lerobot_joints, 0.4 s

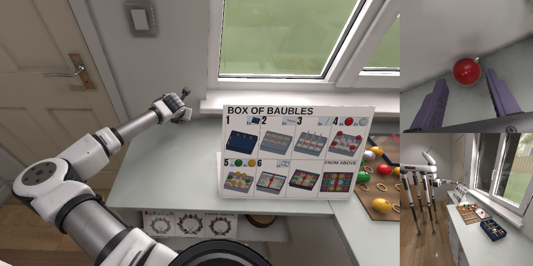R joints -81 89 94 104 123 56 -36, 819 279 47, 64 19 -75, 10 -98 -16, 47. Torso joints 546. Base. Head 16 45. Camera 248 22 560, 68 19 -71, 28 -96 0
{"j1.pos": -80.5, "j2.pos": 88.9, "j3.pos": 93.9, "j4.pos": 104.2, "j5.pos": 123.2, "j6.pos": 56.4, "j7.pos": -36.4, "grip.pos": 43, "t1.pos": 546.2, "forward.pos": 0.0, "left.pos": 0.0, "turn_left.pos": 0.0, "pan.pos": 16.0, "tilt.pos": 45.1}

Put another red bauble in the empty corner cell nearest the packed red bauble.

{"j1.pos": -78.3, "j2.pos": 87.7, "j3.pos": 95.4, "j4.pos": 99.9, "j5.pos": 122.9, "j6.pos": 54.4, "j7.pos": -33.2, "grip.pos": 43, "t1.pos": 546.2, "forward.pos": 0.0, "left.pos": 0.0, "turn_left.pos": 0.0, "pan.pos": 16.0, "tilt.pos": 45.1}
